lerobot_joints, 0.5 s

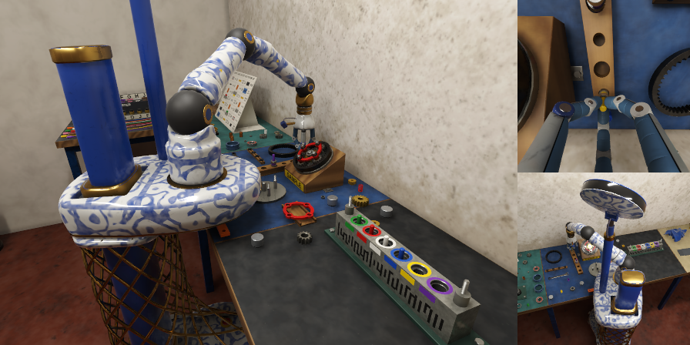R joints -70 60 -33 75 35 55 -49, 417 439 70, 0 0 -100, 18 98 -1, 5, tips 0 -11 146, 9 5 146, -10 5 146. Torso joints 577. Base. Camera 219 -753 509, 1 91 -41, 100 -2 -4
{"j1.pos": -69.9, "j2.pos": 59.6, "j3.pos": -32.8, "j4.pos": 75.3, "j5.pos": 34.6, "j6.pos": 55.4, "j7.pos": -49.3, "grip.pos": 4, "thumb_x.pos": 0.0, "thumb_y.pos": -11.2, "thumb_z.pos": 146.3, "index_x.pos": 8.6, "index_y.pos": 4.8, "index_z.pos": 146.2, "middle_x.pos": -9.8, "middle_y.pos": 5.2, "middle_z.pos": 146.2, "t1.pos": 577.4, "forward.pos": 0.0, "left.pos": 0.0, "turn_left.pos": 0.0}

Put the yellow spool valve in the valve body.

{"j1.pos": -70.1, "j2.pos": 58.2, "j3.pos": -33.2, "j4.pos": 75.4, "j5.pos": 34.0, "j6.pos": 56.5, "j7.pos": -49.0, "grip.pos": 0, "thumb_x.pos": 0.0, "thumb_y.pos": -1.1, "thumb_z.pos": 141.2, "index_x.pos": -4.3, "index_y.pos": -2.0, "index_z.pos": 138.4, "middle_x.pos": 3.1, "middle_y.pos": -1.7, "middle_z.pos": 138.4, "t1.pos": 577.5, "forward.pos": 0.0, "left.pos": 0.0, "turn_left.pos": 0.0}
